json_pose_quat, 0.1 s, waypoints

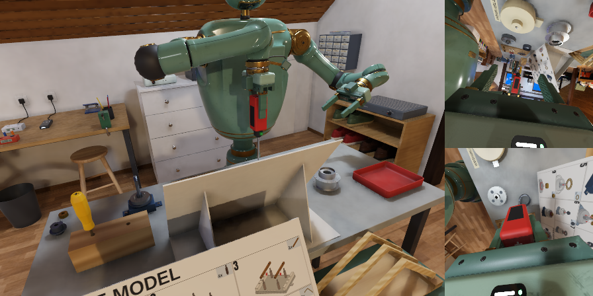R 382 -130 277, 1 -1 -100, 100 1 1, 42. L 345 216 213, 1 -87 -49, 100 1 0, 85. Base. Camera 1035 -496 516, -85 31 -43, 38 92 -6
{"right": {"position": [0.382, -0.130, 0.277], "rotation": [0.004, 0.703, 0.711, 0.001], "gripper": 0.042}, "left": {"position": [0.345, 0.216, 0.213], "rotation": [0.357, 0.607, 0.615, -0.355], "gripper": 0.085}, "base": [0.000, 0.000, 0.000]}

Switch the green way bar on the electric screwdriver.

{"right": {"position": [0.373, -0.075, 0.276], "rotation": [0.001, 0.706, 0.708, 0.004], "gripper": 0.032}, "left": {"rotation": [0.355, 0.608, 0.617, -0.352]}}
